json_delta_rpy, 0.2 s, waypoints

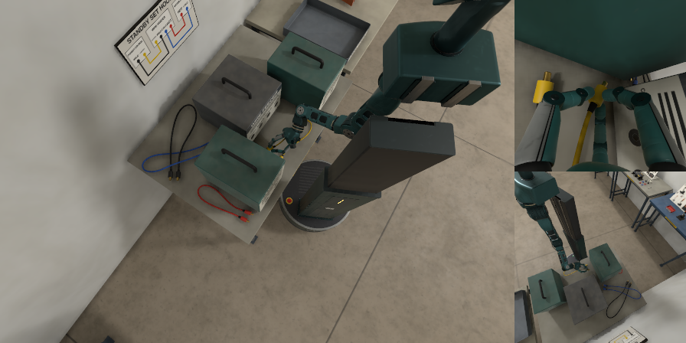R 70 357 868, -40 77 -50, 72 60 34, 17, tips 0 -19 151, 11 6 149, -17 10 152. Base. Camera -433 332 2102, 28 6 -96, 13 -99 -3

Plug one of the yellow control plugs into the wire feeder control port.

{"arm": {"position": {"x": 6.9, "y": 13.2, "z": 3.2}, "rotation": {"roll": -0.2, "pitch": 2.9, "yaw": -9.5}, "grip": 0.02, "thumb": {"thumb_x": 0.0, "thumb_y": 9.5, "thumb_z": -4.7}, "index": {"index_x": -0.3, "index_y": -0.2, "index_z": 0.6}, "middle": {"middle_x": 11.0, "middle_y": -8.0, "middle_z": -6.0}}, "base": {"forward": 0.9, "left": 0.0, "turn_left": 0.0}}
